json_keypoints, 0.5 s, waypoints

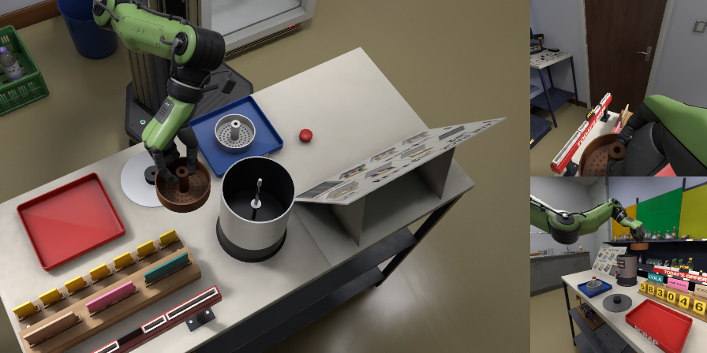R 563 -576 1180, 46 -12 -88, -26 -97 -1, 7, tips 15 32 124, 16 62 125, 7 45 63, -10 42 56. Base. Camera 918 -890 2058, -24 41 -88, 76 64 9
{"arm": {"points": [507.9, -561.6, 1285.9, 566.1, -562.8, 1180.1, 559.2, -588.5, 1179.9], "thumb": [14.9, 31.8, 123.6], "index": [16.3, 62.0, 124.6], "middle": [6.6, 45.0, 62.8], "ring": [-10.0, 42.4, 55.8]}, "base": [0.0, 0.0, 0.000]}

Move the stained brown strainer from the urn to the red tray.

{"arm": {"points": [430.4, -613.8, 1228.1, 479.5, -642.7, 1122.1, 466.6, -658.0, 1122.1], "thumb": [18.9, 47.8, 118.6], "index": [18.4, 46.1, 119.1], "middle": [6.6, 45.1, 62.8], "ring": [-10.0, 43.4, 55.8]}}
